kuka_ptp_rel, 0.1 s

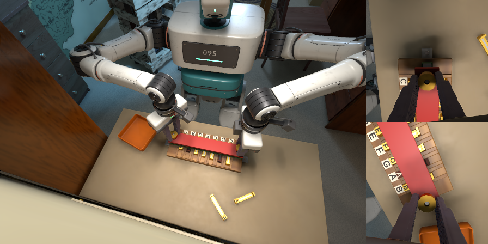R joints 105 28 -89 104 -75 94 -161, 410 -82 97, 0 0 -100, 85 -53 0, 30. L joints 128 38 -117 110 -63 79 159, 411 165 97, -1 0 -100, 99 13 -1, 30. Torso joints 249. Base. Camera 704 79 715, -49 -19 -85, -25 97 -7

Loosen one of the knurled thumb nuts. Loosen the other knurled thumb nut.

R: PTP_REL {A1 -0.01, A2 -0.03, A3 -0.01, A4 -0.05, A5 0.00, A6 0.01, A7 -0.02}
R: GRIP(40.2)
L: PTP_REL {A1 0.08, A2 0.04, A3 -0.04, A4 0.17, A5 -0.16, A6 -0.12, A7 0.24}
L: GRIP(40.1)
